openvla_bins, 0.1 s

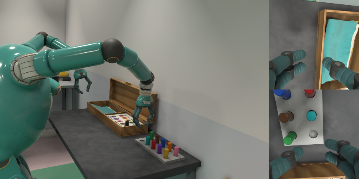R 43 170 1232, -7 98 21, -88 4 -48, 34, tips 0 -26 145, 12 25 147, -12 25 147. L -337 7 1640, 16 94 31, 86 -29 41, 26, tips 0 22 145, 12 -21 146, -12 -21 147. Base. Camera 508, 6 -98 -19

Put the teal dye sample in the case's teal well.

133 132 120 128 128 128 69 128 128 128 128 128 128 128 128 128 128 128 128 128 128 128 53 128 128 128 128 128 128 128 128 128 128 128 128
